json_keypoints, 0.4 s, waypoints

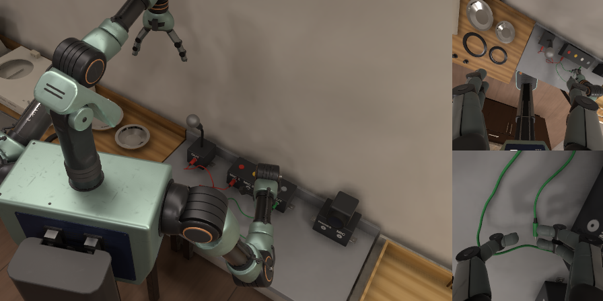R 443 -376 41, 0 -1 -100, 99 -13 0, 26, tips 0 -22 130, 12 21 131, -12 21 131. L 623 10 535, 0 0 -100, 0 -100 0, 126, tips 0 75 145, 12 -74 147, -12 -74 147. Base. Camera -461 -329 1327, 68 7 -73, 17 -98 7
{"right": {"points": [442.8, -375.7, 161.1, 420.5, -373.5, 41.0, 465.7, -379.4, 41.2], "thumb": [0.0, -21.8, 129.5], "index": [11.5, 20.9, 130.5], "middle": [-11.5, 20.9, 130.6]}, "left": {"points": [623.1, 9.3, 654.7, 622.7, -63.3, 534.4, 622.8, 82.8, 535.1], "thumb": [0.0, 75.1, 145.4], "index": [11.5, -74.1, 146.5], "middle": [-11.5, -74.1, 146.5]}, "base": [0.0, 0.0, 0.000]}

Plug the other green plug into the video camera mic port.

{"right": {"points": [445.3, -375.8, 159.9, 422.8, -373.7, 39.9, 468.4, -379.6, 40.0], "thumb": [0.0, -22.0, 129.2], "index": [11.5, 21.4, 130.4], "middle": [-11.5, 21.5, 130.3]}, "left": {"points": [623.2, 9.4, 654.6, 622.8, -63.3, 534.4, 622.9, 82.8, 534.8]}}
